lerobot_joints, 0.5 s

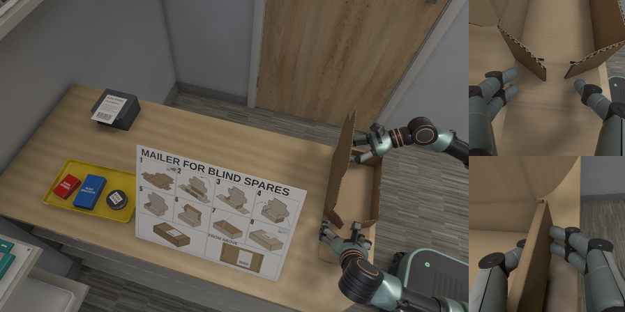R joints 23 -9 81 20 -51 69, 715 -83 28, 76 39 -52, 35 -92 -17, 5, tips 0 -12 143, 12 11 145, -12 10 144. L joints 42 12 59 55 -94 10, 648 183 35, 14 -71 -69, -98 -19 -1, 71, tips 0 44 145, 12 -44 147, -12 -44 147. Torso joints 653. Base. Camera 806 591 905, 22 -49 -84, -90 -43 1
{"right_j1.pos": 23.1, "right_j2.pos": -8.9, "right_j3.pos": 80.9, "right_j4.pos": 20.0, "right_j5.pos": -51.3, "right_j6.pos": 69.1, "right_grip.pos": 4, "right_thumb_x.pos": 0.0, "right_thumb_y.pos": -11.7, "right_thumb_z.pos": 143.3, "right_index_x.pos": 11.5, "right_index_y.pos": 10.7, "right_index_z.pos": 144.9, "right_middle_x.pos": -11.5, "right_middle_y.pos": 10.4, "right_middle_z.pos": 143.9, "left_j1.pos": 41.7, "left_j2.pos": 12.4, "left_j3.pos": 58.7, "left_j4.pos": 55.5, "left_j5.pos": -94.2, "left_j6.pos": 10.4, "left_grip.pos": 56, "left_thumb_x.pos": 0.0, "left_thumb_y.pos": 43.9, "left_thumb_z.pos": 145.5, "left_index_x.pos": 11.5, "left_index_y.pos": -44.1, "left_index_z.pos": 146.6, "left_middle_x.pos": -11.5, "left_middle_y.pos": -44.3, "left_middle_z.pos": 146.6, "t1.pos": 652.6, "forward.pos": 0.0, "left.pos": 0.0, "turn_left.pos": 0.0}

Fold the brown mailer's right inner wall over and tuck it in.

{"right_j1.pos": 21.8, "right_j2.pos": -8.6, "right_j3.pos": 80.5, "right_j4.pos": 22.3, "right_j5.pos": -48.2, "right_j6.pos": 66.3, "right_grip.pos": 0, "right_thumb_x.pos": 0.0, "right_thumb_y.pos": 2.7, "right_thumb_z.pos": 136.3, "right_index_x.pos": 11.5, "right_index_y.pos": -1.1, "right_index_z.pos": 139.8, "right_middle_x.pos": -11.5, "right_middle_y.pos": -0.8, "right_middle_z.pos": 139.6, "left_j1.pos": 40.7, "left_j2.pos": 9.1, "left_j3.pos": 61.8, "left_j4.pos": 50.7, "left_j5.pos": -92.8, "left_j6.pos": 15.2, "left_grip.pos": 42, "left_thumb_x.pos": 0.0, "left_thumb_y.pos": 33.9, "left_thumb_z.pos": 145.5, "left_index_x.pos": 11.5, "left_index_y.pos": -34.4, "left_index_z.pos": 146.6, "left_middle_x.pos": -11.5, "left_middle_y.pos": -34.7, "left_middle_z.pos": 146.7, "t1.pos": 652.1, "forward.pos": 0.0, "left.pos": 0.0, "turn_left.pos": 0.0}
